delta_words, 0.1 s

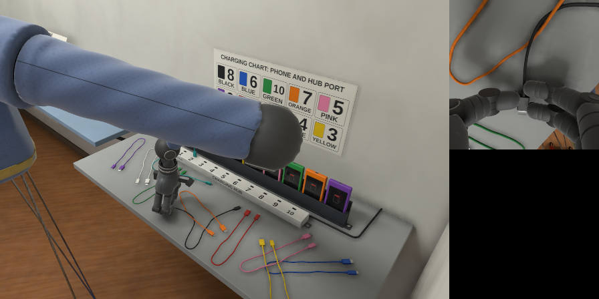R -190 796 860, -8 99 10, -28 7 -96, 6, tips 0 -17 158, 15 8 161, -15 14 160. Base. Camera 1661, 0 54 84, 100 -1 0

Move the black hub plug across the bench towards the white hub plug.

R left 1 down 7 near 2 tipaway 0 close 6t500509495i500493495m500492496 B500500500
